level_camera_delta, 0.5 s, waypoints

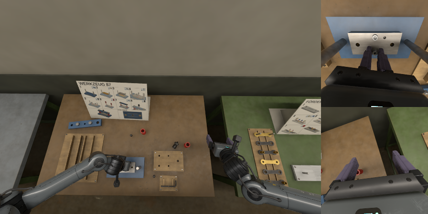R 301 716 95, 10 78 62, 99 0 -15, 94. L -217 893 -29, 0 100 0, -98 0 19, 19. Base. Head 0 69. Camera 951, 0 93 36, 100 0 0

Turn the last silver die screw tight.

R500501501 L500500501500500500481 B500500500
